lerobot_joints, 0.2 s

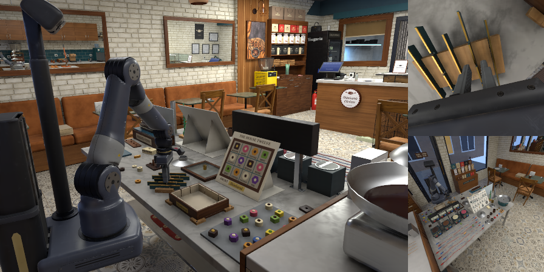R joints -40 32 102 0 45 73, 355 252 44, 0 0 -100, -54 -84 0, 20. Torso joints 445. Base. Camera 19 -913 561, 40 88 -26, 91 -42 -3
{"j1.pos": -40.4, "j2.pos": 32.0, "j3.pos": 102.5, "j4.pos": -0.1, "j5.pos": 45.4, "j6.pos": 72.9, "grip.pos": 18, "t1.pos": 445.0, "forward.pos": 0.0, "left.pos": 0.0, "turn_left.pos": 0.0}

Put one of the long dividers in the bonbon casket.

{"j1.pos": -40.4, "j2.pos": 33.5, "j3.pos": 102.8, "j4.pos": -0.1, "j5.pos": 43.4, "j6.pos": 72.9, "grip.pos": 18, "t1.pos": 445.0, "forward.pos": 0.1, "left.pos": -0.2, "turn_left.pos": 0.0}
